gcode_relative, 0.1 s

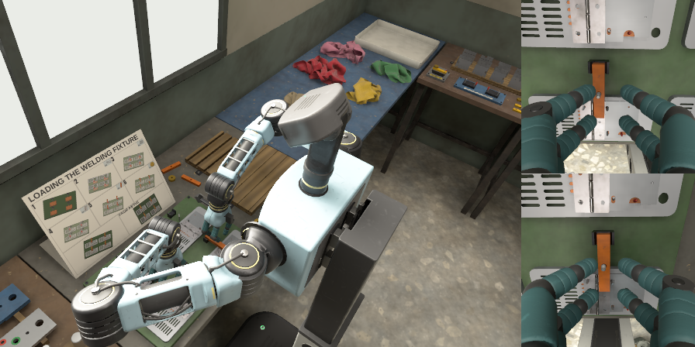R 327 -10 60, 0 0 -100, 0 -100 0, 19, tips 19 -18 131, 19 18 131, -19 18 131, -19 -18 131. L 333 209 67, 0 0 -100, 0 -100 0, 23, tips 19 20 131, 19 -20 131, -19 -20 131, -19 20 131. Base. Camera -153 629 1139, 34 -62 -70, -82 -57 10

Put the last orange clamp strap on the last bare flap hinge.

T1 G91 G1 X-0.3 Y-19.1 Z5.3
T2 G91 G1 X10.9 Y-21.7 Z3.0 A-0.2 B-0.2 C0.5 S23.8
T2 M100 (ring) 0.0 1.1 0.0
